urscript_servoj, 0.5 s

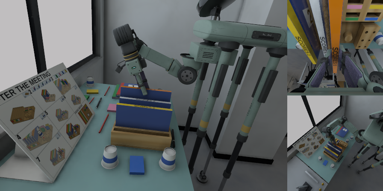R joints 15 106 -72 104 -43 101 99, 469 291 983, -43 -2 -90, 2 -100 1, 16. Torso joints 585. Base. Camera 460 983 1269, 1 -91 -41, -99 -6 10
servoj([0.2584, 1.8541, -1.2592, 1.8131, -0.7566, 1.7551, 1.7195])
rq_move(222)
set_torso([0.585])
set_base([0.000, 0.000, 0.0000])

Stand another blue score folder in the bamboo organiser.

servoj([0.2618, 1.8395, -1.2779, 1.8297, -0.7729, 1.7384, 1.7162])
rq_move(238)
